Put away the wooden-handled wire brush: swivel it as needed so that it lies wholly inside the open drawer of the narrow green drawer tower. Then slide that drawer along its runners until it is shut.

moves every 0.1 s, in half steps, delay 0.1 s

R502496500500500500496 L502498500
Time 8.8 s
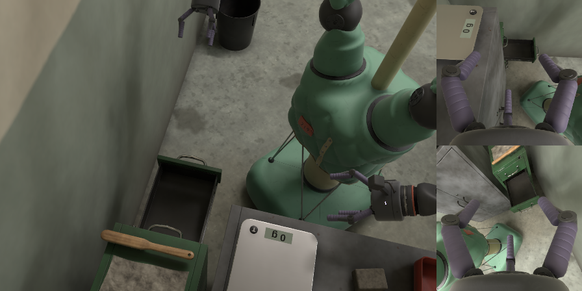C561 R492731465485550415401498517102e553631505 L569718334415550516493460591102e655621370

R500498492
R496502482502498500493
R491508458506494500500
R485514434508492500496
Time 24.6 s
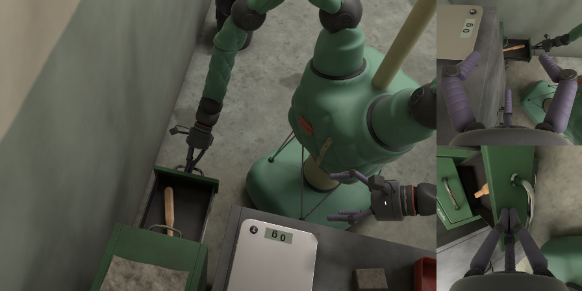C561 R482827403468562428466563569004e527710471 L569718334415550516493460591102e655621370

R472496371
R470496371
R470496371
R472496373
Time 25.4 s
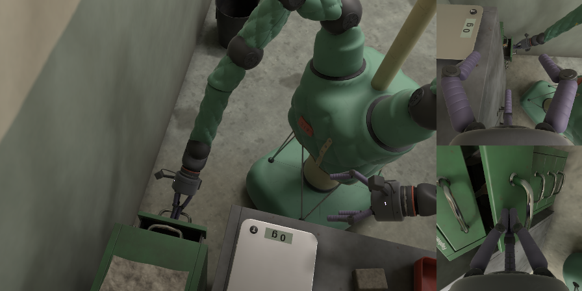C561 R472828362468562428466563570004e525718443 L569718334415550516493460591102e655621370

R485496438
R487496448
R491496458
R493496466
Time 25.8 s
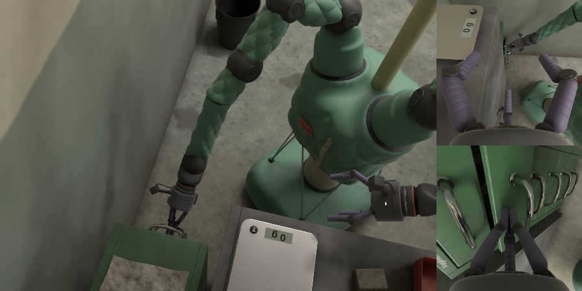C561 R469828349468562428466563570004e524722434 L570718334415550516493460591102e655621370

R495496472
R494496476
R494496484500500502500
R498496490
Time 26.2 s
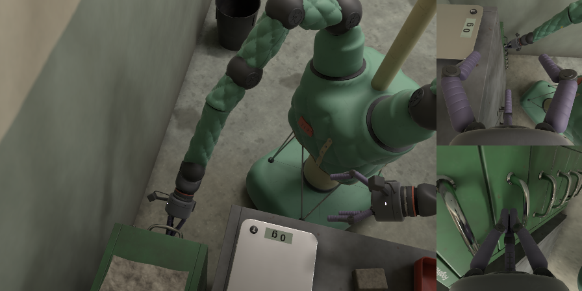C561 R468828344468562428466563570004e524724431 L570718334415550516493460591102e655621370

R498496494
hold
hold
hold
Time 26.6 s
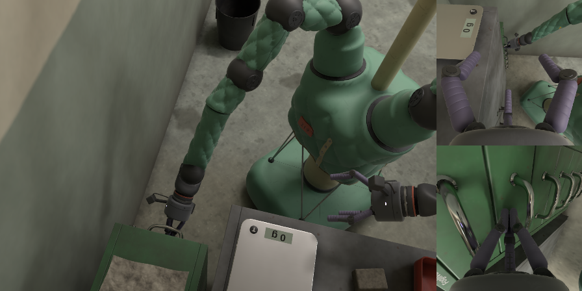C561 R467828343467561428465563570004e525724431 L569718334415550516493460591102e655621370

R504494510
R506492520500500500505
R511484540
R513476556500500500524
R519464578504500498500
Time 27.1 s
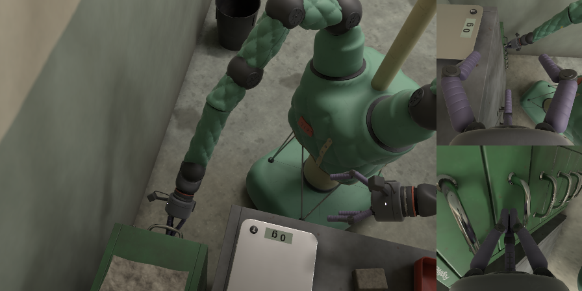C561 R468827345467562428465563570004e525723433 L569718334415550516493460591102e655621370

R522454594508500496540
R526442604512500494540
R528436609516500492540
R526434602518500490533
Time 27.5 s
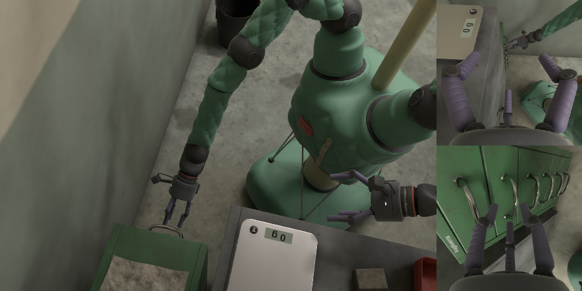C561 R471820360468565431467561572056e525711442 L569718334415550516493459591102e655621370

R524440594516500490527
R521452574514498492500
R515464554510498494500
R507478532
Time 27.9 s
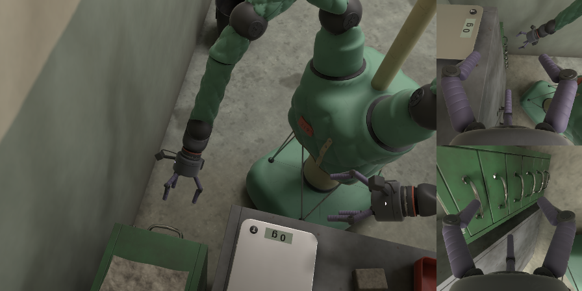C561 R476810377472573437469555578100e525692453 L569718334415550516493460591102e655621370

R504488516
hold
hold
hold
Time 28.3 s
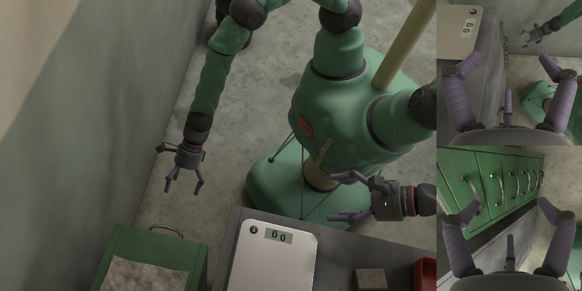C561 R476808380473574439470554579100e525690454 L569718334415550516493460591102e655621370

hold
hold
hold
hold
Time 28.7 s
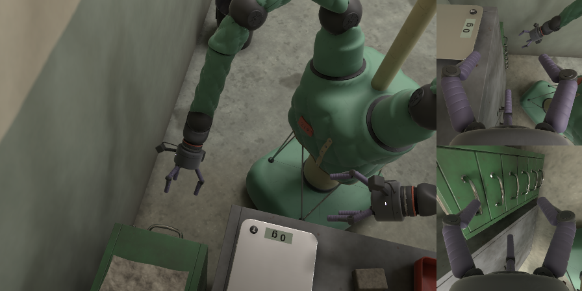C561 R476808380473574439470554579100e525690454 L569718334415550516493460591102e655621370

hold
hold
hold
hold
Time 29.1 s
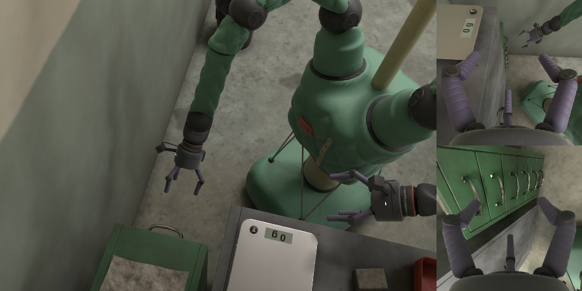C561 R476808380473574439470554579100e525690454 L569718334415550516493460591102e655621370

done
